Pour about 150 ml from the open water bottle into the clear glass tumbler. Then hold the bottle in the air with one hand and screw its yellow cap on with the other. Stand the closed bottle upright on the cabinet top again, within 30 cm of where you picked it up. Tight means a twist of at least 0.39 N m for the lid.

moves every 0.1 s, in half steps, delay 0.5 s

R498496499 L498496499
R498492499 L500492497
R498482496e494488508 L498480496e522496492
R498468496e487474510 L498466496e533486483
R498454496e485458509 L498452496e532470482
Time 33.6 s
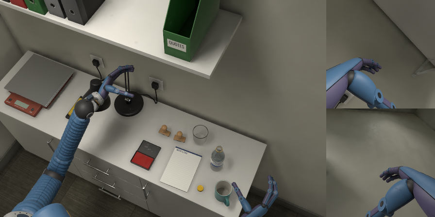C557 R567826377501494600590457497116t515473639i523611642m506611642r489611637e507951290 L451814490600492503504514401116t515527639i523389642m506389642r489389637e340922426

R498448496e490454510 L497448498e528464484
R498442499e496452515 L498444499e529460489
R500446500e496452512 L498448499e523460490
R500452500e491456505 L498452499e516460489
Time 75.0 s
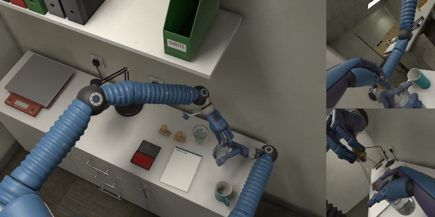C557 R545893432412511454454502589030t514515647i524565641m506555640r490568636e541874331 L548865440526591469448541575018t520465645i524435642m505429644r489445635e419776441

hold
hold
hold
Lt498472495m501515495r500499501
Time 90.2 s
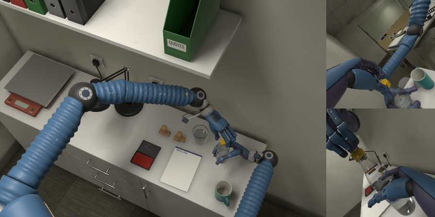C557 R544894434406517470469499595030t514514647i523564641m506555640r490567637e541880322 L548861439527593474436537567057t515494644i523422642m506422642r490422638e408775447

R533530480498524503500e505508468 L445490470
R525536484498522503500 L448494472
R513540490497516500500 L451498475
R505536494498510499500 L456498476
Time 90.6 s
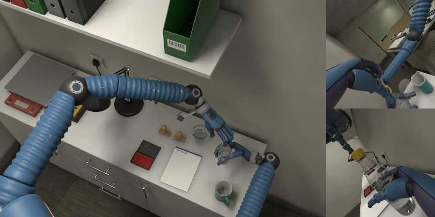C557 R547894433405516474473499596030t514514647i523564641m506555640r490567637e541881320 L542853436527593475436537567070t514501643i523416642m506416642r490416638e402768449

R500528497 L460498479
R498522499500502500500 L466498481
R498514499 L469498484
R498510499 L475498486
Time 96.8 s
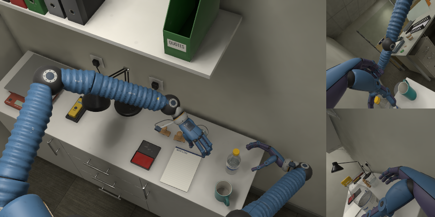C557 R586901435401514493494502600105t515481641i523601642m506601642r490601637e553850343 L520852424527593474436537567070t514501643i523416642m506416642r490416638e381760455

done
